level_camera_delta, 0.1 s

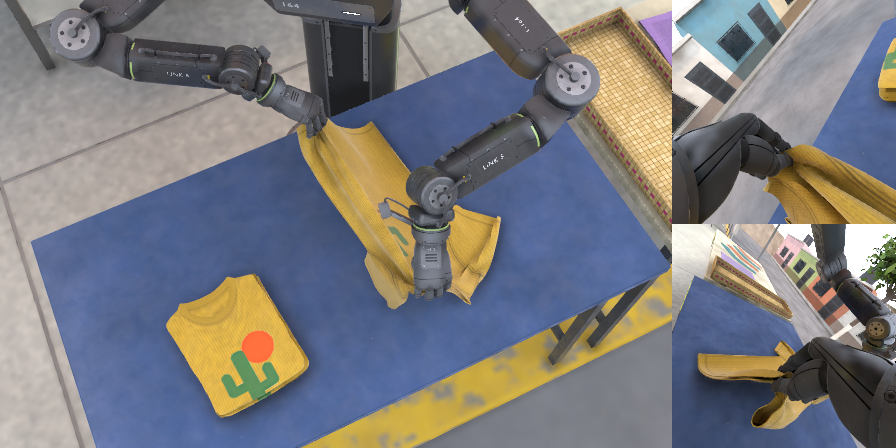R -94 1302 860, 19 98 -3, 95 -19 -25, 0, tips 15 36 105, 18 48 107, 4 41 105, -11 38 102, -23 40 92. L 101 1303 503, 0 100 -8, -1 8 100, 0, tips 12 -40 103, 19 -45 106, 3 -40 106, -11 -38 102, -23 -39 92. Base. Camera 2268, -4 90 44, 100 4 0

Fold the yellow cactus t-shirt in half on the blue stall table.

R486472491499486495500t505541470i497471484m501489494r500500500l501500500 L485472491497503500500t507463472i496528484m502514491r500500500l500500500 B500500500
